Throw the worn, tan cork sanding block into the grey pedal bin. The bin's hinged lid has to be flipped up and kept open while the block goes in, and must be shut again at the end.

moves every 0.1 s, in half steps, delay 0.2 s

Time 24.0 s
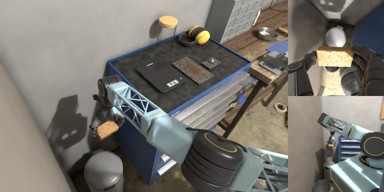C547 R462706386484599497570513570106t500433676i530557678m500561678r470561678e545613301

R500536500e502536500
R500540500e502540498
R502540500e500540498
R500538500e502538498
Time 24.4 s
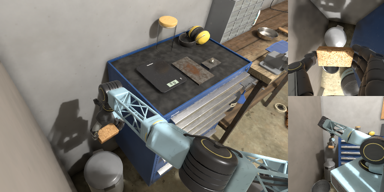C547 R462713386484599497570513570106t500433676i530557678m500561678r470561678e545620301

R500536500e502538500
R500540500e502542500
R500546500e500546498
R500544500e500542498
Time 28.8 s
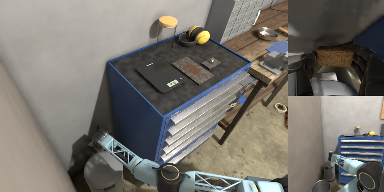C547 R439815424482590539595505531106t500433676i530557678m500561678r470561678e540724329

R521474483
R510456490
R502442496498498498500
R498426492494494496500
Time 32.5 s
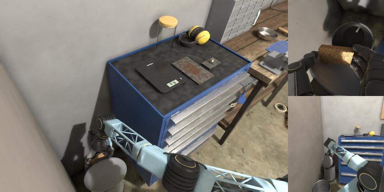C547 R445771375476593471561537569111t500430676i530560678m500564678r470564678e542676317

Rt500498500
hold
R500500500
hold
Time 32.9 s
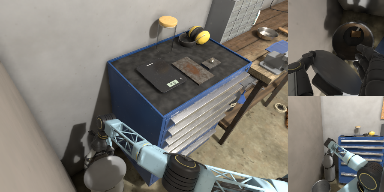C547 R445771375476593471562537569126t500424676i530572678m500573678r470573678e542676317

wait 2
R490488492
R475476485
R459460478
R447454478502498502500
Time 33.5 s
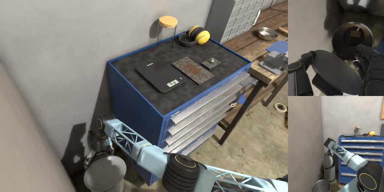C547 R445771375476593471562538569126t500424676i530573678m500573678r470573678e542676317

R436468501506490506500
R433492529513482511500
R446522549519478513500
R462534548521476515500
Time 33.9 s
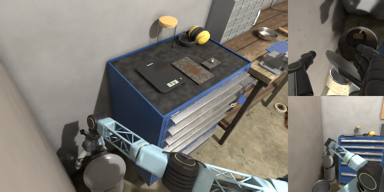C547 R434762371476593472559537572126t500424676i530573678m500573678r470573678e541678321

R474546547521474517500e497542514
R482552545523474517500e494532502
R490558543525474515500e494526494
R496562540525474513500e495522488
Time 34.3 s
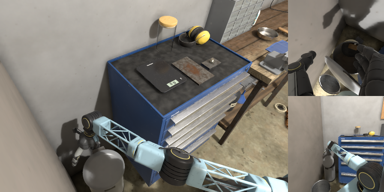C547 R425769381471594480542531585126t500424676i530573678m500573678r470573678e541689330

R500570540525474513500e493524488
R500578538523474513500e497530488
R502582538520478509500
R503580532518482507500
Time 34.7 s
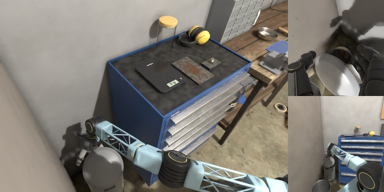C547 R424781389465593490523519596126t500424676i530573678m500573678r470573678e540694330

R505556526512490505500
R507526518506496504500
R505502512504498502500
hold
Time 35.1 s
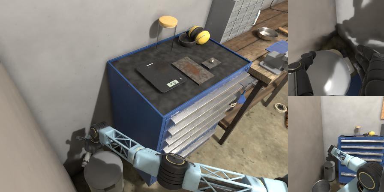C547 R424796395461592496509508599126t500424676i530573678m500573678r470573678e540702331

hold
hold
R502486504500502500500
R502468508
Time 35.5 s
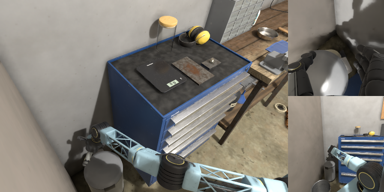C547 R424796397461592497508507599126t500424676i530573678m500573678r470573678e540701331

R502440508
R502424504500500498500
R502404496500500496500e504452490
R502394490500500494500e503454488
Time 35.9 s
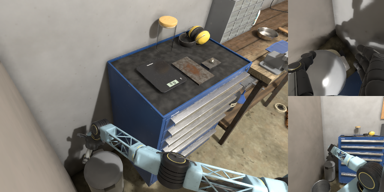C547 R425789398461592497509507599126t500424676i530573678m500573678r470573678e540697330

R503390482502500490500e503456486
R505392480501500488500
R505402478501500488500
R505412484500500490500
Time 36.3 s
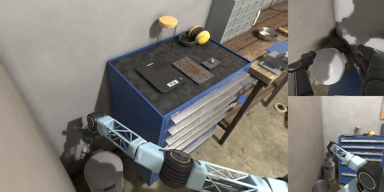C547 R425767396465594498509506599126t500424676i530573678m500573678r470573678e541687328

R503432486500500490500
R504454492
R502480494
R500492496
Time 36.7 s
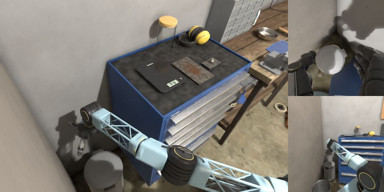C547 R427751392472596499510504599126t500424676i530573678m500573678r470573678e542680328

hold
hold
hold
hold
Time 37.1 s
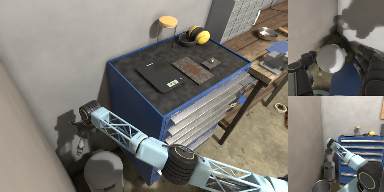C547 R427749392472596498510505599126t500424676i530573678m500573678r470573678e542679328

hold
hold
hold
hold
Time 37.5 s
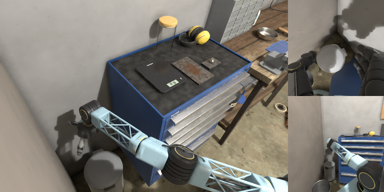C547 R427749392472596498510505599126t500424676i530573678m500573678r470573678e542679329

R500500500
hold
hold
hold
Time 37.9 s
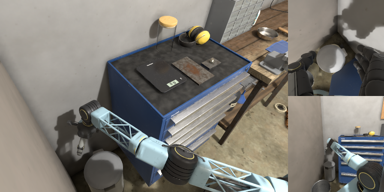C547 R427749392472596498510505599126t500424676i530573678m500573678r470573678e542679329

done
